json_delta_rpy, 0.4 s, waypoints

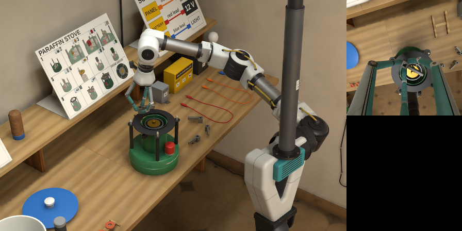R 668 80 255, 14 4 -99, -49 -86 -11, 17, tips 0 -13 198, 14 9 199, -14 8 199. Base. Camera -728 1181 1534, 59 -54 -59, -67 -75 2

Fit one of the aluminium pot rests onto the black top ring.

{"arm": {"position": {"x": 0.9, "y": 51.3, "z": -6.9}, "rotation": {"roll": 0.0, "pitch": 0.3, "yaw": -1.3}, "grip": 0.01, "thumb": {"thumb_x": 0.0, "thumb_y": 3.0, "thumb_z": -1.0}, "index": {"index_x": -15.1, "index_y": -4.4, "index_z": -5.0}, "middle": {"middle_x": 15.8, "middle_y": -3.5, "middle_z": -5.0}}, "base": {"forward": -0.1, "left": -0.2, "turn_left": 0.0}}
